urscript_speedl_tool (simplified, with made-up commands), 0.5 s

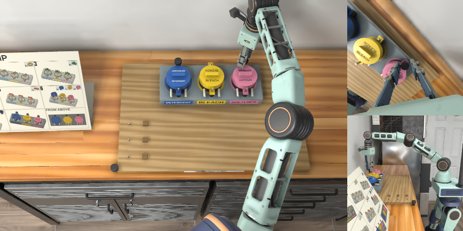R 253 1107 726, 0 100 0, 50 0 87, 35. Base. Camera 1239, 1 91 42, 100 -1 0

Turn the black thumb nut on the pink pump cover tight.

speedl(in_tool([0.001, 0.000, 0.000, -0.01, -0.01, -1.97]), a=5)
rq_move(190)
set_base([0.000, 0.000, 0.000])
